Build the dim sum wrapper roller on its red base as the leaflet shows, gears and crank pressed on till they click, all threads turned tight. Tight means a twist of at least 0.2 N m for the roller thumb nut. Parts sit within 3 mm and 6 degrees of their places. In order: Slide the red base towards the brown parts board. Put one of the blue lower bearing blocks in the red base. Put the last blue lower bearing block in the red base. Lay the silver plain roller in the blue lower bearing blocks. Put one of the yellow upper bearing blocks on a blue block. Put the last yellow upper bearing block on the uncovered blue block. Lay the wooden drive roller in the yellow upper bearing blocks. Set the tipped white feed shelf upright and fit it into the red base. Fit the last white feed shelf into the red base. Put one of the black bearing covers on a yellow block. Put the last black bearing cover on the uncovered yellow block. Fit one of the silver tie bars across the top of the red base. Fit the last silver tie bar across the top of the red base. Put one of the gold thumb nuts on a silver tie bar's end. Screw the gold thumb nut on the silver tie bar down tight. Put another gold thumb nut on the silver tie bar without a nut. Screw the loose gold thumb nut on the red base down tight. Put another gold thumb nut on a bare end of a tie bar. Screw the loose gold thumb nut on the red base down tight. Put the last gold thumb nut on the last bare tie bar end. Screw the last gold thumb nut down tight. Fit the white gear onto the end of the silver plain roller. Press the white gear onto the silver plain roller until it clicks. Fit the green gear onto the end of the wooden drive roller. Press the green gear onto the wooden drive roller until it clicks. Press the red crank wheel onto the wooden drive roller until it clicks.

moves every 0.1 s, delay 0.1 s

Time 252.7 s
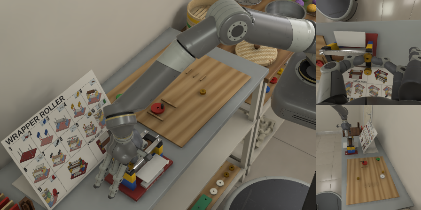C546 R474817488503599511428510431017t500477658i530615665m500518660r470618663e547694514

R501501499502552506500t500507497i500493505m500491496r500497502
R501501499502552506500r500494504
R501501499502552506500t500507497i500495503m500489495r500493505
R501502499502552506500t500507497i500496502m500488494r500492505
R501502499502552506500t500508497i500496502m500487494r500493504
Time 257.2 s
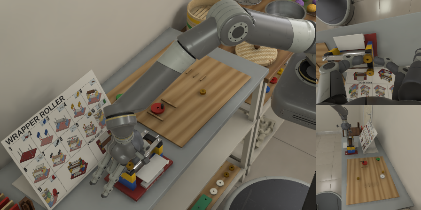C546 R474818487503599511433511427026t500474658i530625657m500523660r470625657e546694514

R501500500498448494500
R501500500499448494500
R501500500499448494500
R501500500498448494500
R500500501498448494500
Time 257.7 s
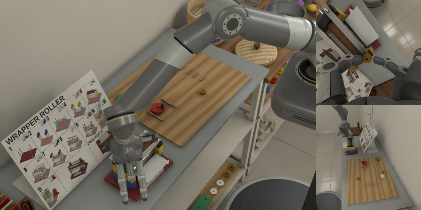C546 R475818487503599512536510407026t500474658i530625657m500523660r470625657e543696523

R500500501498448494500
R500500500498449494500
R501500500499453494500
R500500500499470496500
R500500500499489499500
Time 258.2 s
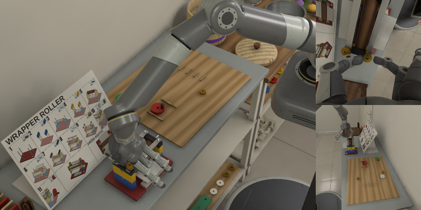C546 R475818487503599512595500468026t500474658i530625657m500523660r470625657e541697527

hold
hold
R500499501500502500500m500496500
R500499501501503500500m500495500
R500500500501503500500m500495500
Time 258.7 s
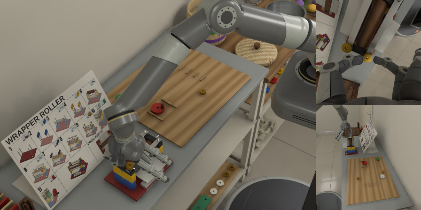C546 R475818487503599511597499477025t500474658i530625657m500523660r470625657e541697528

R500500499500506501500m500495499
R500500500500523503500m500495500
R500500501501540505500m500499500
R499500500502549506500t500503499i500498502m500496498r500499501
R499500499502552506500t500506497i500493506m500491494r500495504
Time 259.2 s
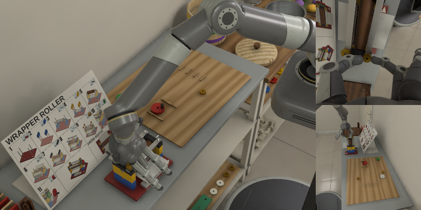C546 R475818487503599511583504445020t500474658i530625657m500517661r470625657e542697526

R500500500502552506500t500508496m500487492r500491507
R500500500502552506500t500505498i500493506m500492496r500492507
R500500501502552506500t500506498i500492506m500491496r500492506
R501500501501552506500t500507498i500492506m500490496r500492506
R501500501501552506500t500508497m500489495
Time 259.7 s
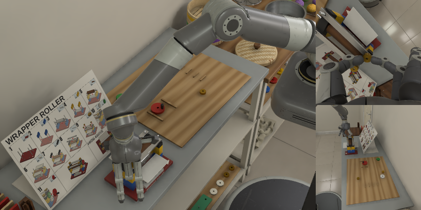C546 R474818487503599512499512401017t500476657i530617664m500516659r470616664e544695519

R502500501502552506500i500494504m500488495r500493504
R502501500502552506500t500508496i500494504m500487493r500494504
R502501500502552506500t500508496i500494503m500486493r500494504
R502501500502552506500i500495503r500493504
R502501499502552506500i500495503m500485492r500496502
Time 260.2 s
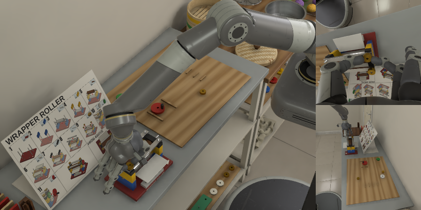C546 R473817488503599512415509448017t500477658i530607671m500517660r470606671e547694513

R502501499502552506500i500494503
R502501499501552506500i500495502r500498501
R502501499502552506500r500497502
R502501499502552506500i500496501r500496502
R502502499502552506500i500496502
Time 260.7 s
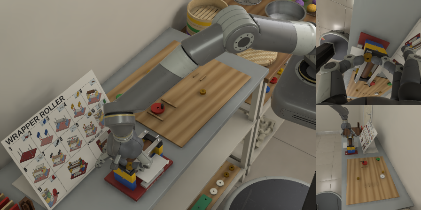C546 R474817488504599511410498544017t500477657i530599674m500517661r470600674e550695505

R502502499502551506500i500496502r500499500
R502502499503552506500t500507498m500484491r500499500
R502502499503552506500e509507478
R502502499502552506500r500498501
R502502499502552506500
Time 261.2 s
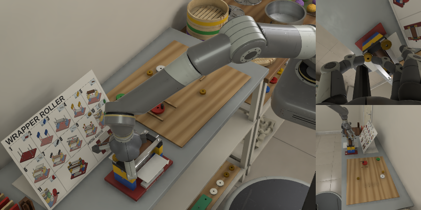C546 R474817488503599511489489599016t500478657i530595676m500518661r470597676e554696496

R501502499502552506500
R501502499503552506500
R501502499503552505500
R501502498502552505500
R501502498502552506500
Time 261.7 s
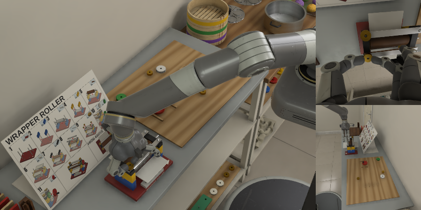C546 R474817488503599511578490562016t500478657i530595676m500518661r470596676e558701486

R501502498502550506500
R501502499501532504500
R501502499501511501500
hold
hold
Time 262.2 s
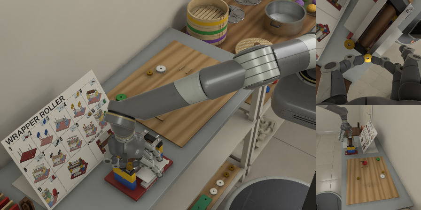C546 R475817488503599511600497498016t500478658i530595676m500517661r470596676e561705480

R500502499500498499500t500504498m500491495
R500502499499493499500t500501500m500499500
R500502499499474497500t500498500m500501500
R501502500499456495500t500497500m500503500
R501502501499448494500t500495500m500504500
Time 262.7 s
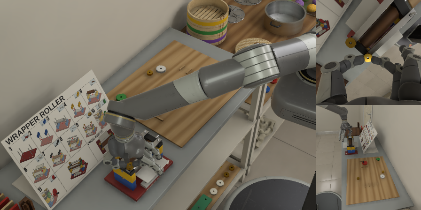C546 R474817487503599511599495515017t500478658i530595676m500518661r470596676e561704482

R500501502498447493500m500504500
R499500501498447493500t500498500m500503500
R499500500498448494500i500511494m500503500r500511494
R500500500498448494500t500501500i500517491r500517490
R500499501498448494500i500520488r500518489
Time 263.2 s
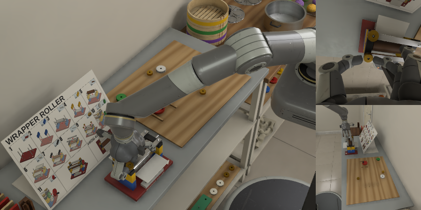C546 R474818488503599512540488591026t500473658i530596676m500522661r470597676e556699490

R500500500498448494500i500516489m500500499r500516489
R500500500498448494500t500501500i500514489r500514490
R500500500498448493500i500510492r500510492
R500500500498448493500r500506495
R500500500498449494500i500503497r500503497
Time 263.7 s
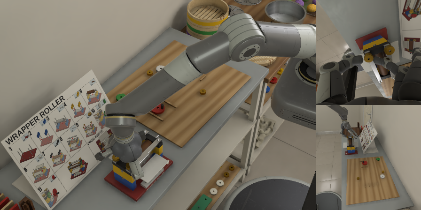C546 R474818488503599512444492582025t500474658i530621660m500523660r470622660e552695500

R500500500498449494500i500502499
R500499500498448494500
R500499500498448494500
R500500500498448494500
R500501499498448494500
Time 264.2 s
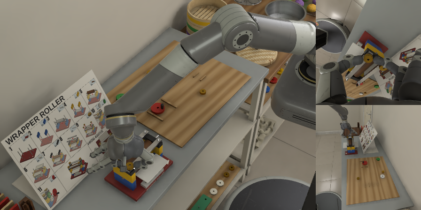C546 R474818487503599512400503497025t500475658i530625657m500523660r470624657e549694508

R501500499498448494500
R501500500499448494500
R501500501499449494500
R501500500498449493500
R500500500498448493500
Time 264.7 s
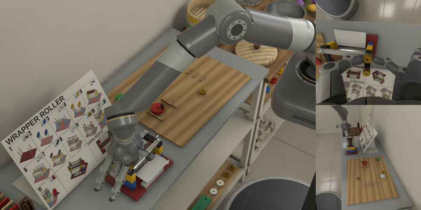C546 R474818487503599512449512415025t500475658i530624658m500523660r470625657e546694516

R500500500498448494500
R501500500498448494500
R501500500498448494500
R500500501498448494500
R500500501498448494500
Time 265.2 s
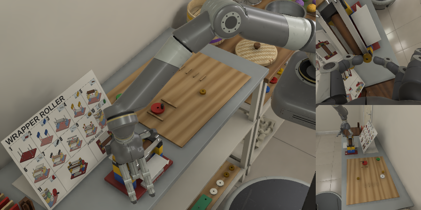C546 R474818487503599511554508416025t500475658i530624658m500523660r470625657e542696525

R501500500498449494500
R501500500499453495500
R500500500499470497500
R500500500499489499500
hold
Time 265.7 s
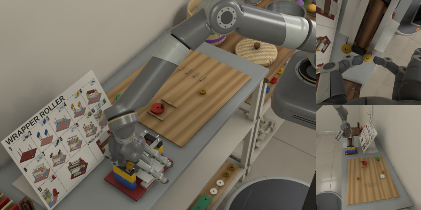C546 R475818487503599511597499477025t500475658i530624658m500523660r470625657e541698529

hold
R500500500501502500500t500503500m500497500
Rt500505500m500495500
R500500500500503500500
R501500501500506501500t500499500m500495500
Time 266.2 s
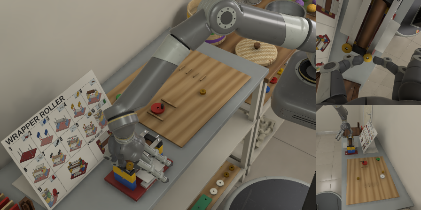C546 R474818487503599512597500476022t500476658i530624658m500521660r470625657e541698528

R501500500501523503500m500495500
R501500500501541504500t500502498i500499500m500496498r500498502
R500500500501549506500t500504498i500498502r500495504
R500500500502551506500t500506498i500497503m500497498r500494505
R500500500502552506500t500505499i500499501r500493506
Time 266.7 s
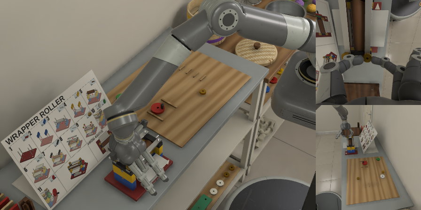C546 R474818487503599511571506430018t500476658i530621660m500517660r470623658e542696525

R500501500502552506500i500499501r500495504
R501501500501552506500i500498501r500495504
R501501500501552506500
R501501500502552506500
R501501499502552506500i500496503r500498501
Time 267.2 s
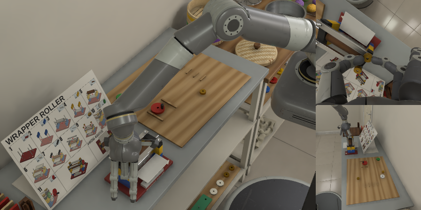C546 R474818487503599511479512403017t500477658i530618663m500518660r470615665e545695519

R501501499502552506500
R501501499501552506500
R501501499501552506500
R501501499502552506500
R501501499502552506500
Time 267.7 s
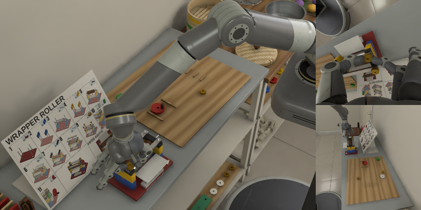C546 R474817488503599511403506476017t500478658i530614666m500518660r470613666e548694510

R501501499502552506500i500499501m500494498r500500501
R501501499502552506500i500497502m500493497r500498502
R501502500502552506500t500504498m500492496r500496503
R501502500502552506500
R501502500502552506500t500505499i500496502m500490495r500497502e509504480
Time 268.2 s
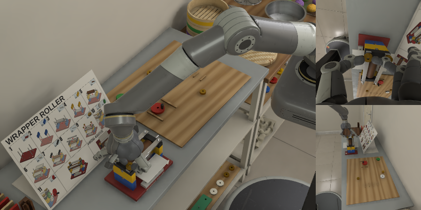C546 R474817488504599511427495568017t500478657i530611668m500519660r470611668e551695502

R502501500502552506500i500495503m500489494r500496502
R502501500502552506500t500505499i500494503m500488494r500495503
R502502500503552506500t500505498i500494503m500487492r500495503
R502502500503552506500i500494503m500486492r500494503
R502502500502552506500t500506498i500495503m500485492r500494503
